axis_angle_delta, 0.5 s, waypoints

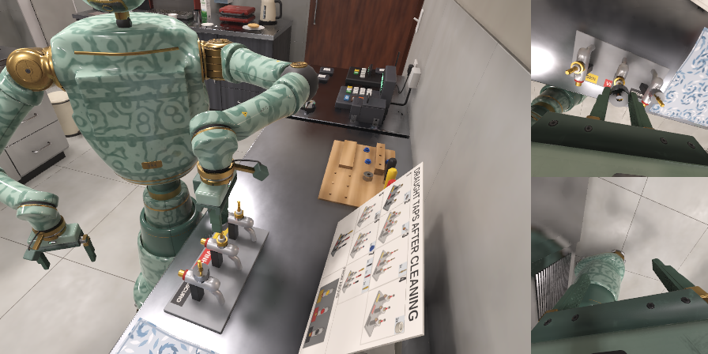R 327 -250 822, 0 0 -100, 0 -100 0, 110. L 511 171 1077, -1 -1 -100, 90 -44 0, 32. Base. Camera 987 142 1561, -76 20 -61, 24 97 2

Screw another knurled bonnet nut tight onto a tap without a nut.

right position: 0.0 0.0 0.0
left position: -0.1 0.1 -1.5; rotation: 0.11 0.26 0.96 0.5; gripper: 2.4
